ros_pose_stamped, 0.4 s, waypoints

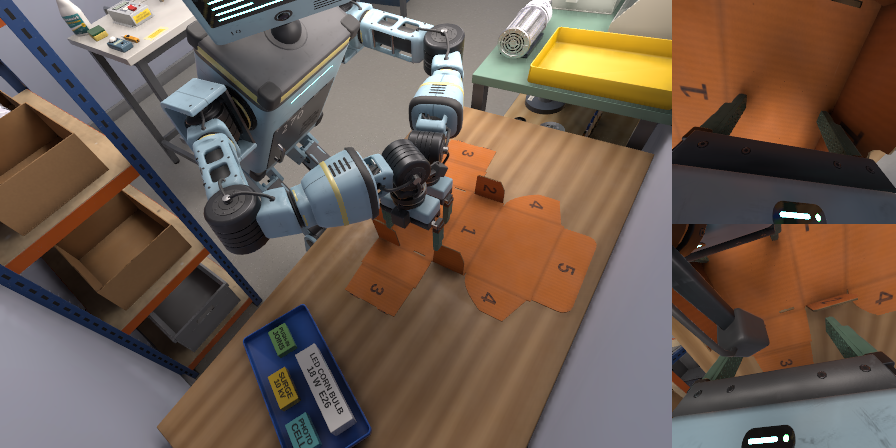R 562 -170 91, 3 1 -100, 100 -2 3, 109. L 525 -49 15, 0 -1 -100, -100 0 0, 99. Base. Camera 828 -565 776, -50 38 -78, 77 60 -20
right_pose: {position: {x: 0.5623, y: -0.1702, z: 0.0912}, orientation: {x: 0.714, y: 0.699, z: 0.012, w: 0.008}}
right_gripper: {position: 0.1095}
left_pose: {position: {x: 0.5252, y: -0.0488, z: 0.0149}, orientation: {x: 0.706, y: -0.709, z: 0.004, w: 0.003}}
left_gripper: {position: 0.0990}
base: {forward: 0.0000, left: 0.0000, turn_left: 0.000}

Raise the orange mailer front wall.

right_pose: {position: {x: 0.5655, y: -0.1711, z: 0.0842}, orientation: {x: 0.713, y: 0.701, z: 0.021, w: 0.019}}
right_gripper: {position: 0.1098}
left_pose: {position: {x: 0.5237, y: -0.0486, z: 0.0070}, orientation: {x: 0.703, y: -0.711, z: 0.002, w: 0.004}}
left_gripper: {position: 0.0996}
